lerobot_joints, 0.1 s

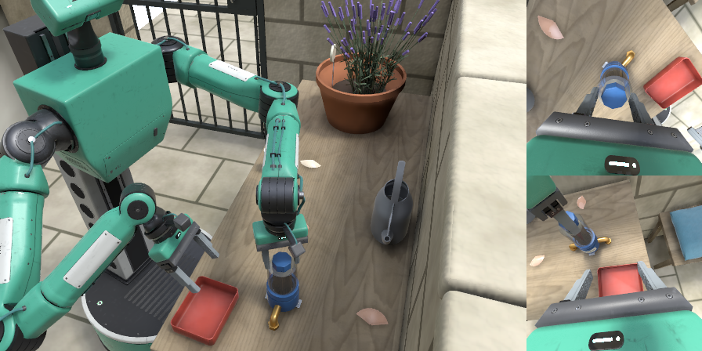R joints 43 45 -35 132 -134 99 44, 544 -218 187, 57 12 -81, 21 -98 0, 85. L joints 87 -1 -83 61 83 -95 -165, 667 -91 162, 0 1 -100, -73 -68 -1, 57. Torso joints 548. Camera 1003 -616 974, -43 61 -66, 84 54 -5
{"right_j1.pos": 42.6, "right_j2.pos": 44.6, "right_j3.pos": -35.2, "right_j4.pos": 132.0, "right_j5.pos": -134.3, "right_j6.pos": 99.0, "right_j7.pos": 44.0, "right_grip.pos": 77, "left_j1.pos": 86.7, "left_j2.pos": -1.0, "left_j3.pos": -83.2, "left_j4.pos": 61.2, "left_j5.pos": 83.1, "left_j6.pos": -94.7, "left_j7.pos": -165.4, "left_grip.pos": 52, "t1.pos": 548.1}

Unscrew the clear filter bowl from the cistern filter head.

{"right_j1.pos": 42.6, "right_j2.pos": 44.6, "right_j3.pos": -35.2, "right_j4.pos": 132.0, "right_j5.pos": -134.2, "right_j6.pos": 99.0, "right_j7.pos": 44.0, "right_grip.pos": 77, "left_j1.pos": 86.6, "left_j2.pos": -1.1, "left_j3.pos": -83.3, "left_j4.pos": 61.0, "left_j5.pos": 83.0, "left_j6.pos": -94.7, "left_j7.pos": -165.5, "left_grip.pos": 16, "t1.pos": 548.1}
